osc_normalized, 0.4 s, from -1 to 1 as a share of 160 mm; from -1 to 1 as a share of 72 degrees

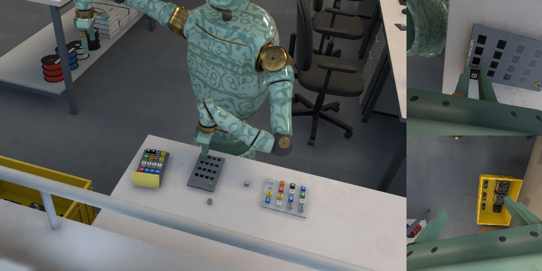R 443 -438 1054, 0 0 -100, 76 65 0, 110. L 373 148 781, -1 0 -100, 92 40 -1, 17. Base. Camera 1284 802 1817, -61 -45 -65, -64 77 7

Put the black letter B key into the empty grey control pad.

[0.000, 0.000, 0.000, 0.000, 0.000, 0.000, -1.00, 0.000, 0.005, -0.088, -0.001, -0.001, 0.000, 1.00, 0.000, 0.000, 0.000]
